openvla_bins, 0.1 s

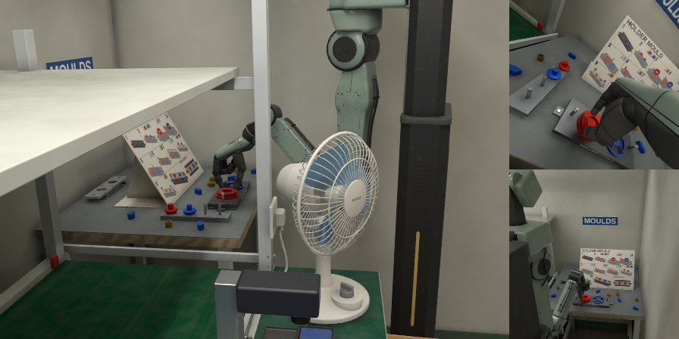R -84 46 1675, -1 95 31, -97 -9 22, 15, tips 20 32 149, 21 80 150, 8 52 82, -14 49 74. Base. Camera 1371, -3 -96 -27

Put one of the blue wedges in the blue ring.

119 126 114 131 120 125 34 128 129 128 128 128 128 128 127 130 128 128 128 128 128 128
